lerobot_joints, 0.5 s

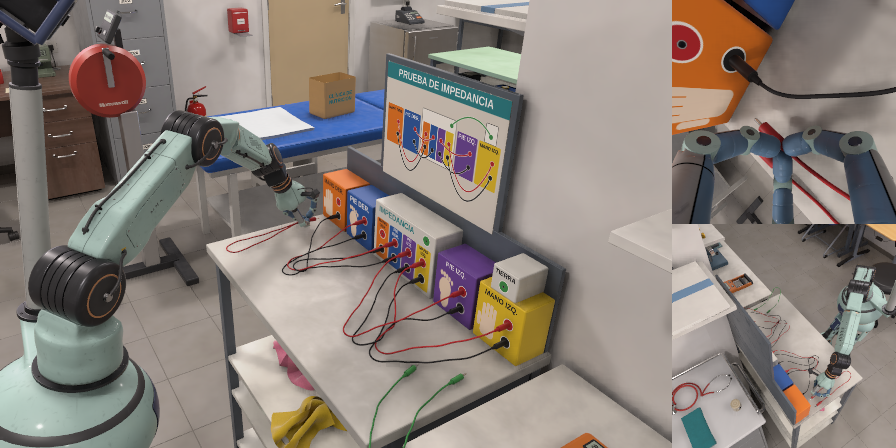R joints -37 51 66 143 -35 57, 616 394 891, 50 5 -86, -86 -8 -50, 5, tips 0 -13 131, 9 3 133, -9 4 133. Torso joints 258. Camera -59 -963 1677, 44 77 -47, 87 -49 1
{"j1.pos": -36.7, "j2.pos": 50.8, "j3.pos": 66.0, "j4.pos": 143.4, "j5.pos": -34.5, "j6.pos": 56.6, "grip.pos": 3, "thumb_x.pos": 0.0, "thumb_y.pos": -12.6, "thumb_z.pos": 130.5, "index_x.pos": 8.5, "index_y.pos": 2.9, "index_z.pos": 132.6, "middle_x.pos": -8.7, "middle_y.pos": 3.6, "middle_z.pos": 132.7, "t1.pos": 257.8}

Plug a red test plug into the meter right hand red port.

{"j1.pos": -35.3, "j2.pos": 36.9, "j3.pos": 83.8, "j4.pos": 137.2, "j5.pos": -30.8, "j6.pos": 60.7, "grip.pos": 0, "thumb_x.pos": 0.0, "thumb_y.pos": -11.8, "thumb_z.pos": 130.6, "index_x.pos": 3.4, "index_y.pos": 2.0, "index_z.pos": 129.5, "middle_x.pos": -3.4, "middle_y.pos": 2.2, "middle_z.pos": 128.7, "t1.pos": 257.8}
